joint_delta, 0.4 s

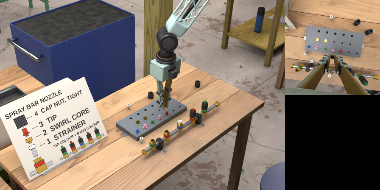R joints -8 50 97 -1 32 53, 848 115 129, 1 0 -100, -69 -72 -1, 17. Torso joints 249. Base. Camera 890 1667 1248, 3 -82 -57, -100 -4 0

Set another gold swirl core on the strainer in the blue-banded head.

R456470558506480538495 B500500500
